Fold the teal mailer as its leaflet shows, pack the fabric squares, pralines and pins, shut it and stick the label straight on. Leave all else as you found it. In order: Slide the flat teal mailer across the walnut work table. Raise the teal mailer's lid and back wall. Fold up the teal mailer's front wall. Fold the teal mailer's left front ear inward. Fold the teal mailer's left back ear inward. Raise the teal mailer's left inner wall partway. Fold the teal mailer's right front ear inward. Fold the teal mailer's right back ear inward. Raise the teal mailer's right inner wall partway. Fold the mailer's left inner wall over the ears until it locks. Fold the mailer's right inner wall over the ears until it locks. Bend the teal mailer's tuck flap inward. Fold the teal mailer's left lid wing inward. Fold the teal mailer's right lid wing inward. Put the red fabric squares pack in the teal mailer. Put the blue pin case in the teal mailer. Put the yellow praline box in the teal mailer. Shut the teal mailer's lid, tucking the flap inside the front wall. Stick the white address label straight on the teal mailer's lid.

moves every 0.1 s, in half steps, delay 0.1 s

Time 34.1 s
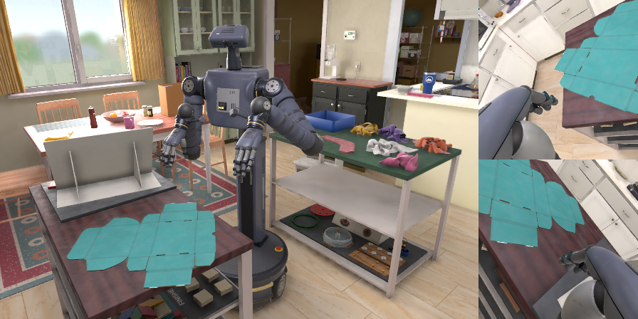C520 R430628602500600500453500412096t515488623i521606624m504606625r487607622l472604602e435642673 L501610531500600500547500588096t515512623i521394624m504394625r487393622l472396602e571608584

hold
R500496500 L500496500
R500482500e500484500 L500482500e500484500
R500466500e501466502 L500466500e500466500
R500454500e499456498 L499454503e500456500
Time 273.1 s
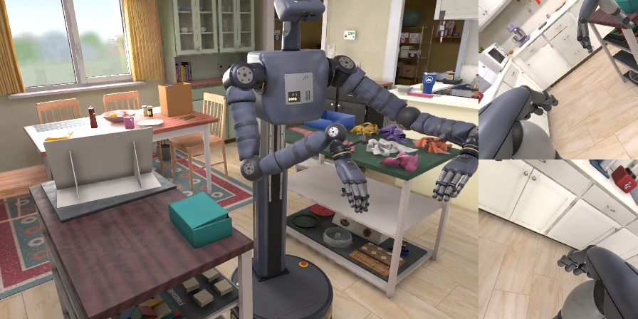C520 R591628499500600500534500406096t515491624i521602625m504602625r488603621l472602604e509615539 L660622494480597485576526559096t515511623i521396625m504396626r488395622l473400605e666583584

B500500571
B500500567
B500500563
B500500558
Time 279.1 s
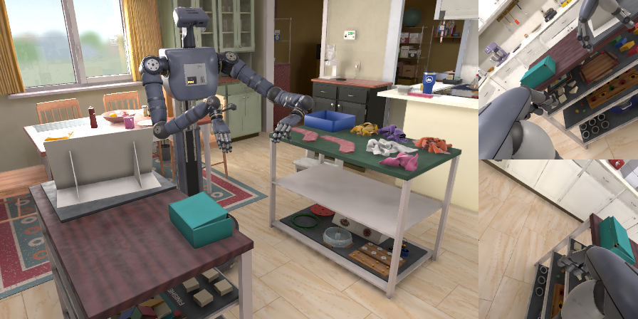C520 R479628646500600500539500408096t515491624i521603625m504602625r488603621l472602604e397615680 L548622645481597483572525564096t515511623i521396625m504396626r488395622l473400605e549583739

Rt500497499i502503499m502504500r501444473l506450497
Ri502503499r502448449l507440470
Rr502472455l504459452
hold
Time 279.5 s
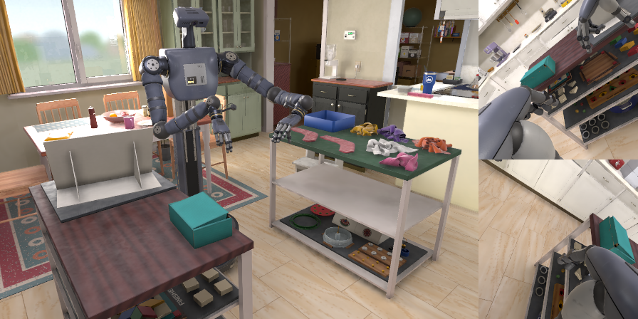C520 R479628646500600500539500408096t515489623i523606624m506606625r489542585l478542591e397615680 L548622645481597483572525564096t515511623i521396625m504396626r488395622l473400605e549583739

Rt500499500l500500482
Rr500500498l500500493
Rr500500495l501500496
R479498502503500498500t500507501i500489501m500492500
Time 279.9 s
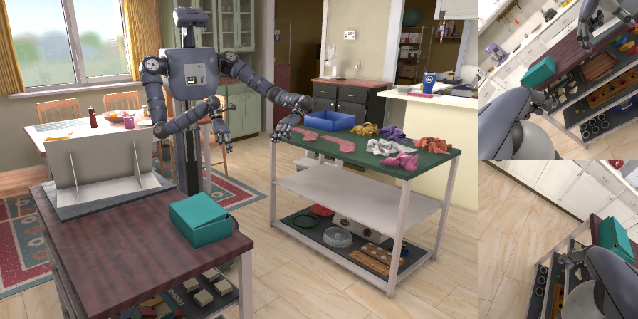C520 R479628646500600500539500408096t515488623i524606624m506606625r490540570l478538561e397615680 L548622645481597483572525564096t515511623i521396625m504396626r488395622l473400605e549583739

R434496506512498489500t500514501i500484501m500488500e426502487
R399496507519498485500t500515501i500486501m500488500e386502487
R387494508520498484500i500488500m500488500e379500509
R389494510520498484500i500488500m500488500
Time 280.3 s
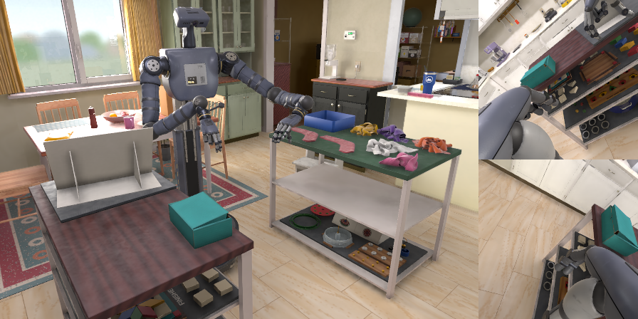C520 R464627648508599510540506409077t515500624i523591625m506594625r490540566l479539560e383615678 L548622645481597483572526564096t515511623i521396625m504396626r488395622l473400605e549583739

R391494510519498485500t500505499m501488500
R393494509517500486500t499501498i500495500m501495500
R391494510516500487500t499508499m500495500
R391496510514500488500t500502500i500497500m500498500
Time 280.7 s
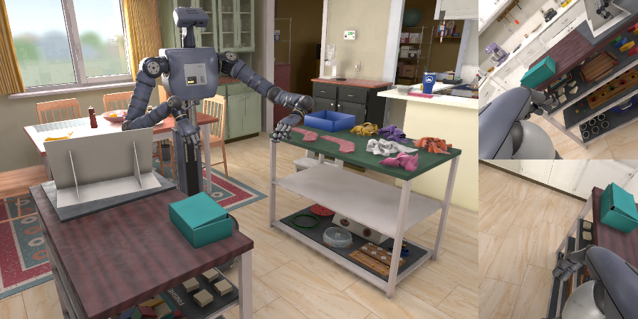C520 R440626650519595523542514410060t515506625i523580625m507582625r490540566l479539560e356613686 L548622645481597483572526564096t515511623i521396625m504396626r488395622l473400605e549583739

R391496510511500488500t501513499i500492499m500492498r500501498l500500498
R391494510508500487500t500504500i501500500m500499500r500501500l499500500
R394494511507502488500t500510499i500497500m500495499r500500499l500500499e401426583
R394496511505502489500t499499500i500505500m500503501r500500501l500500501e433440601
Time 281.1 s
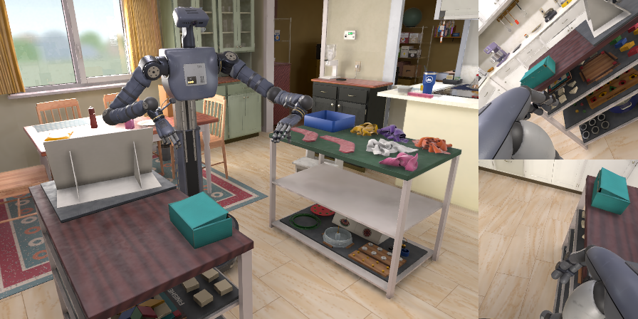C520 R417624653528591531544516412046t515516624i524576625m506577625r490540566l478539559e329599699 L548622645481597483572526564096t515511623i521396625m504396626r488395622l473400605e549583739

R392498507503502491500t500498500e453446606
R390500504500502493500i500503500e467446602
R390500504497502492500e482454596
R390500501494502494500e513488595
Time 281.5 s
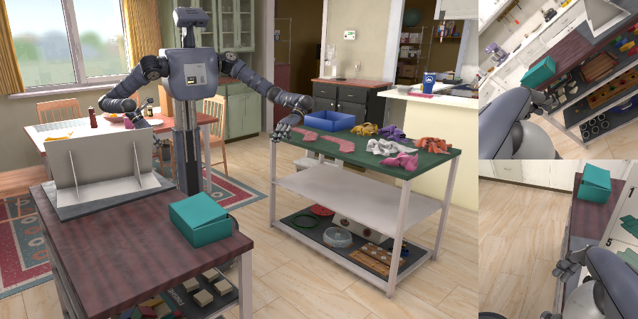C520 R393624654535588531544514411050t515515624i524579625m507579625r490540566l478539559e317586721 L548621645481597483572526564096t515511623i521396625m504396626r488395622l473400605e549583739

R392502500489502495500e543522586
R393504502488502496500e551530572
R393504502485502496500e544524552
R393502499482500498500e542526537
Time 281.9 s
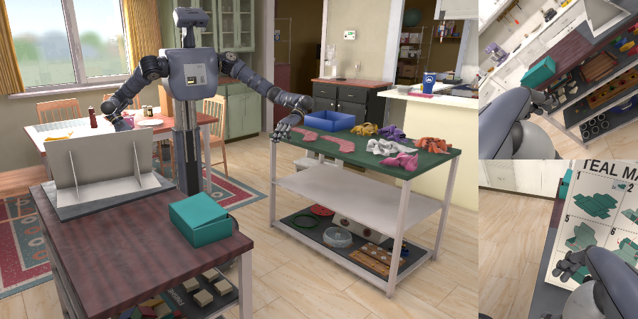C520 R369624654539589523542505409050t515514624i524579625m507580625r490540566l478539559e323588740 L548622645481597483572526564096t515511623i521396625m504396626r488395622l473400605e549583739

R395504501477500498500e531518525
R393504502476500499500e519506521
R393504502474500501500
R394504504469500501500
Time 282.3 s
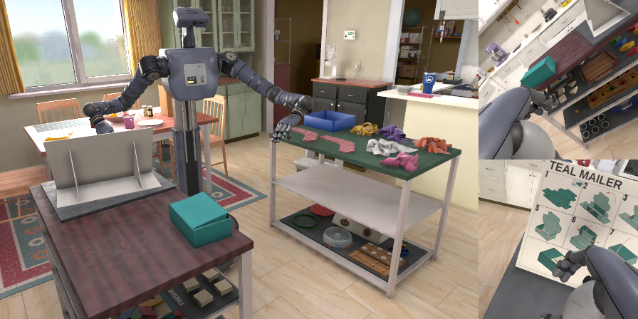C520 R345625653541591507542488410050t515514624i524579625m507580625r490540566l478539559e330591747 L548621645481597483572525564096t515511623i521396625m504396626r488395622l473400605e549583739

R394504504468500502500
R394504504465500502500
R395504501462500504500
R393504502462498504500
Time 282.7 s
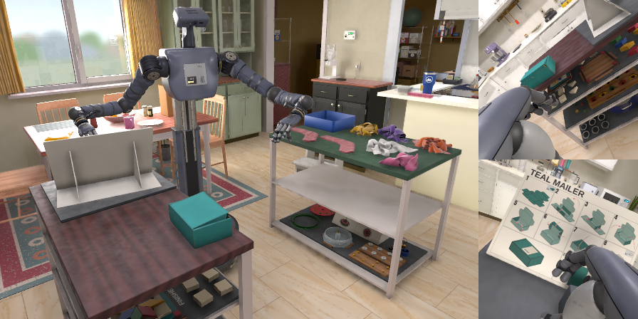C520 R322625653541590483541465416050t515514624i524579625m507580625r490540566l478539559e332594746 L548622645481597483572526564096t515511623i521396625m504396626r488395622l473400605e549583739

R394504504460498505500
R396506502460498505500
R397508501460498505500e462488439
R415506502467498505500e458478444
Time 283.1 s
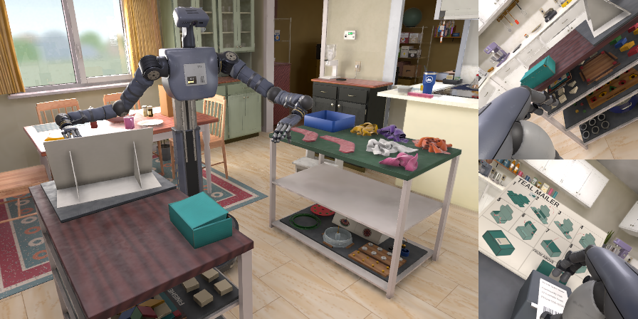C520 R298626653539581457544442431050t515514624i524579625m507580625r490540566l478539559e329596736 L548622645481597483572526564096t515511623i521396625m504396626r488395622l473400605e549583739

R455502501483498504500
hold
hold
hold
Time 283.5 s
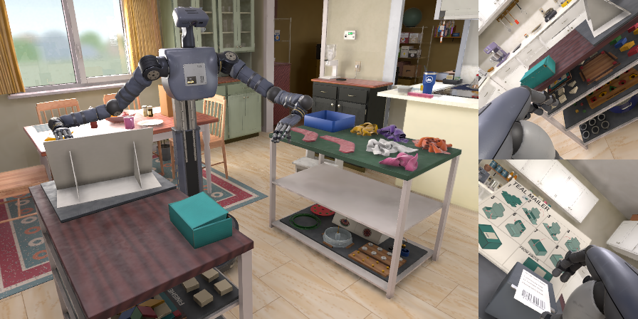C520 R290626652538576448545435439050t515514624i524579625m507580625r490540566l478539559e324593728 L548622645481597483572525564096t515511623i521396625m504396626r488395622l473400605e549583739

hold
hold
R498502501
hold
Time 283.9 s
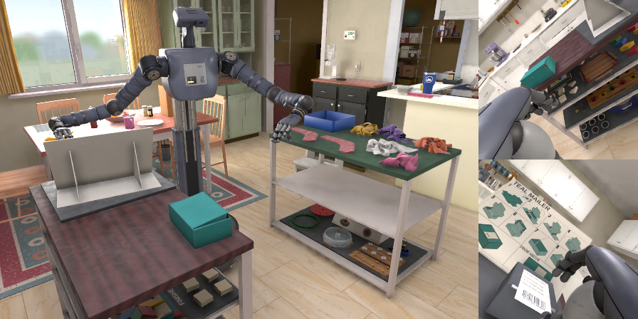C520 R290626652538577448545436438050t515514624i524579625m507580625r490540566l478539559e324593728 L548622645481597483572525564096t515511623i521396625m504396626r488395622l473400605e549583739

hold
R506518491t500503500i500498500m500497500
R512534482500498500500t500506500i500495500m500495500
R514540481m500495500
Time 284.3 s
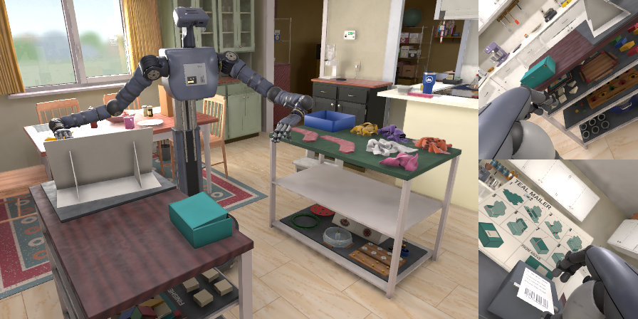C520 R291629651538577449545436438048t515515624i524578625m506578625r490540566l478539559e324594727 L548622646481597483572526564096t515511623i521396625m504396626r488395622l473400605e549583739

R514540481500498500500t500504500i500495500m500495500
R513532484t500504500i500495500m500495500
R511522488i500495500m500495500
R506510494t500504500i500496500m500495500
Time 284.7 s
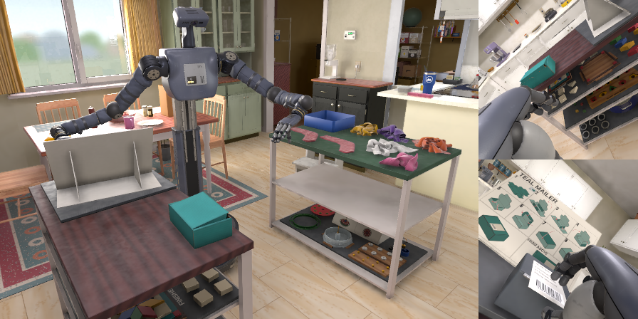C520 R294637647539576449546436439036t515521624i524572625m506572625r490540566l478539559e325596723 L548622645481597483572525564096t515511623i521396625m504396626r488395622l473400605e549583739

Rt500504500i500496500m500495500
R500500500t500504500i500496500m500495500
Rt500504500i500496500m500495500
Rt500504500i500495500m500495500
